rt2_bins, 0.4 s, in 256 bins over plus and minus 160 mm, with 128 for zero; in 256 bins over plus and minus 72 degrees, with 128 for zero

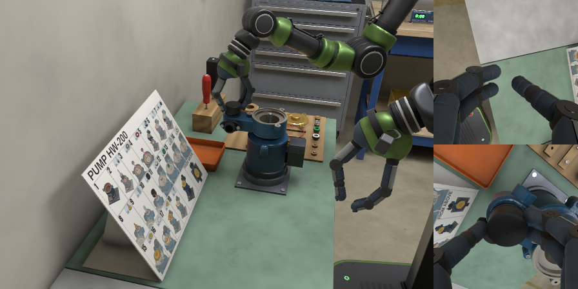R 617 -38 215, -1 0 -100, -87 -50 1, 39, tips 0 -28 145, 12 28 146, -12 28 147. L 399 457 293, 34 25 -91, 87 -45 20, 13, tips 0 15 145, 12 -14 147, -12 -15 147. Base. Camera 590 1042 740, 5 -85 -52, -100 -7 2

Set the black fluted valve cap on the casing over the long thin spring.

0 128 128 128 128 129 200 158 128 124 128 128 132 128 128 132 128 128 128 128 128 128 128 230 128 128 128 128 128 128 128 128 128 128 128 128
